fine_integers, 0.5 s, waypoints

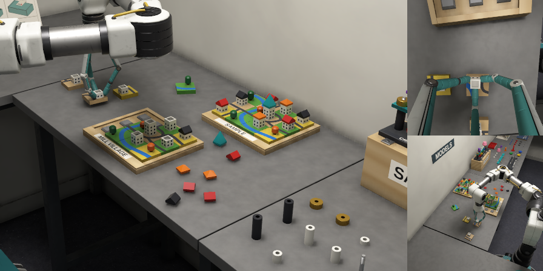R 450 -44 38, 0 0 -100, -81 59 0, 22, tips 0 -17 199, 16 9 199, -14 8 199. Base. Camera -401 -1537 833, 56 67 -48, 77 -63 1
45003,-4401,3818,-14174,28036,39,2180,0,-1745,19925,1562,943,19918,-1402,813,19872,0,0,0

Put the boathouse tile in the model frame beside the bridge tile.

46697,-11732,7729,-21237,23236,15,678,0,-1334,19825,967,488,19701,-1121,694,19784,3,40,1
